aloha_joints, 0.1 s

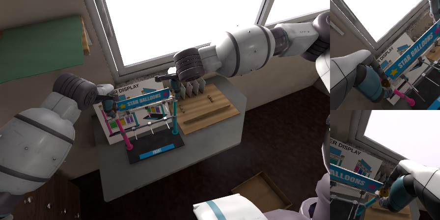R joints 132 16 -93 110 66 -92 99, 653 148 339, 0 0 -100, 100 -7 0, 10, tips 20 36 153, 23 79 155, 9 54 81. L joints 101 87 -61 122 78 -69 30, 618 430 340, 0 0 -100, -99 13 0, 11, tips 25 -35 153, 24 -78 154, 9 -54 80. Torso joints 430. Base. Camera 132 279 865, 63 -9 -77, -21 -98 -5
[1.770, 1.520, -1.060, 2.131, 1.367, -1.197, 0.519, 0.09, 0.025, -0.035, 0.153, 0.024, -0.078, 0.154, 0.009, -0.054, 0.080, 2.304, 0.272, -1.626, 1.924, 1.158, -1.599, 1.726, 0.08, 0.020, 0.036, 0.153, 0.023, 0.079, 0.155, 0.009, 0.054, 0.081, 0.430, 0.000, 0.000, 0.000]

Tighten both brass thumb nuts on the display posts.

[1.769, 1.520, -1.060, 2.129, 1.365, -1.194, 0.522, 0.00, 0.025, -0.039, 0.153, 0.024, -0.076, 0.154, 0.009, -0.055, 0.081, 2.306, 0.270, -1.627, 1.921, 1.158, -1.601, 1.724, 0.00, 0.020, 0.039, 0.153, 0.024, 0.077, 0.154, 0.009, 0.054, 0.082, 0.430, 0.000, 0.000, 0.000]
